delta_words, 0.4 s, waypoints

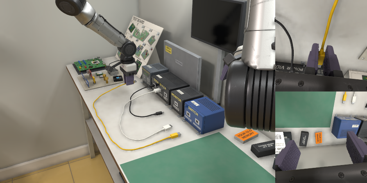R 273 330 658, -23 96 18, -62 -29 73, 94. L -69 541 1173, 0 100 0, -40 -1 92, 14. Base. Camera 604, -2 45 89, 100 5 0

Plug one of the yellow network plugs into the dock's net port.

R right 0 tipaway 0 L right 98 up 5 near 123 cw 1 close 14 B500500500
